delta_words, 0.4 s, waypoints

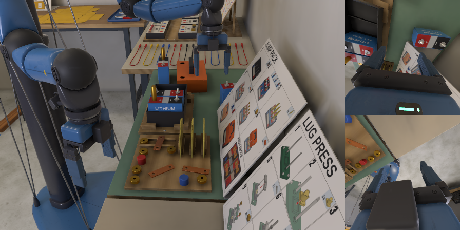R -185 437 537, 0 100 0, -42 0 -91, 94. L 114 421 995, 0 99 -10, 100 0 1, 88. Base. Camera 570, -2 51 86, 100 4 0

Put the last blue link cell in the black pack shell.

R right 0 L right 89 down 8 away 27 ccw 4 B500500500
